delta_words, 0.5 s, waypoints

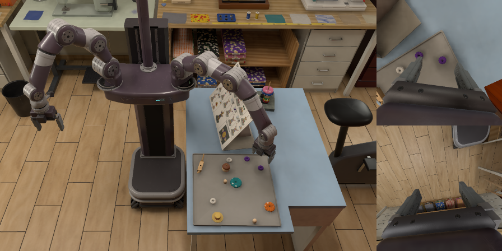R -626 1126 976, 0 100 0, 100 0 1, 94. L 385 1273 931, 11 98 16, 76 2 -65, 80. Base. Camera 1374, 1 75 66, 100 -1 0

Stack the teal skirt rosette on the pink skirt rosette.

R left 1 tipaway 0 L left 126 down 47 near 94 cw 4 tipright 1 B500500500
